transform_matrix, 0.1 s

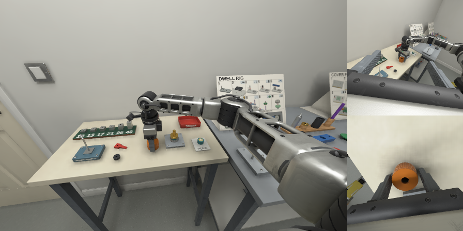R 514 -133 22, 0 1 -100, 93 -37 -1, 64. L 431 265 355, 25 -95 -19, -97 -25 -1, 110. Base. Head -27 31. Camera 121 -41 402, 77 -39 -51, -45 -89 0
right matrix: 0.369 0.929 -0.003 0.514 0.929 -0.369 0.007 -0.133 0.005 -0.006 -1.000 0.022; gripper: 0.064
left matrix: 0.041 -0.967 0.250 0.431 -0.184 -0.254 -0.950 0.265 0.982 -0.008 -0.189 0.355; gripper: 0.110
base: 0.000 0.000 0.000
head: -0.467 0.534

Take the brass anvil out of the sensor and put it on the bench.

right matrix: 0.368 0.930 -0.004 0.514 0.930 -0.368 0.008 -0.133 0.006 -0.006 -1.000 0.027
head: -0.465 0.534
